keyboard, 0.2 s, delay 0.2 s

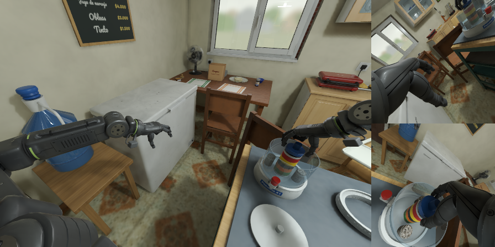R 397 361 351, 2 100 -2, -63 2 78, 60, tips 13 3 104, 20 76 106, 5 76 106, -8 34 56, -17 32 50. L -102 399 437, 25 95 18, -77 30 -56, 72, tips 12 3 104, 20 -81 105, 5 -82 105, -9 -34 55, -18 -33 50. Base. Head 30 35. Camera 558, 0 58 81, 100 0 0

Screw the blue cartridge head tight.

R> s1 x1
